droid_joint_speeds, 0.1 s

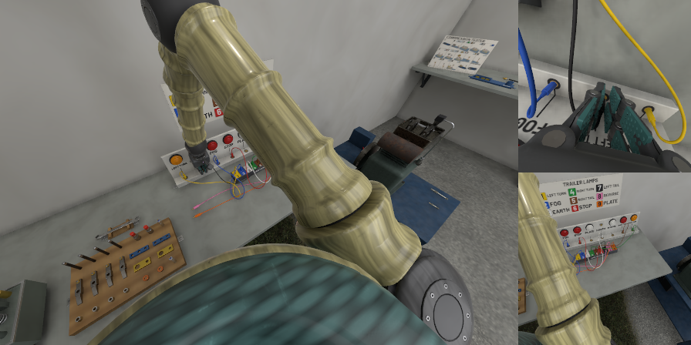R joints 125 -14 7 99 -4 -6 11, 809 -35 65, 33 4 -94, -14 99 0, 11. Torso joints 701. Base. Head -26 49. Camera 119 -34 746, 59 -29 -75, -44 -90 0

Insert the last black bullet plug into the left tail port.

[-0.08, -0.01, -0.02, -0.05, 0.00, 0.02, 0.00, 1.00, -0.001, 0.000, 0.000, 0.00, 0.00, 0.00]
